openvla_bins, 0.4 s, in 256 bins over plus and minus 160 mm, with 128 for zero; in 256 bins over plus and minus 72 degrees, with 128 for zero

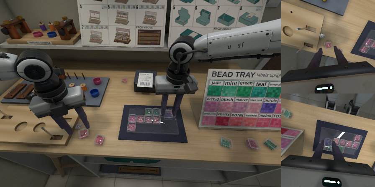R 115 77 491, 1 75 66, -100 2 0, 34. L -234 128 450, 3 74 67, 92 -28 26, 51. Base. Camera 482, 0 -69 -72

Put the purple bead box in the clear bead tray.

125 137 132 128 131 130 55 128 128 128 128 128 128 101 128 128 128
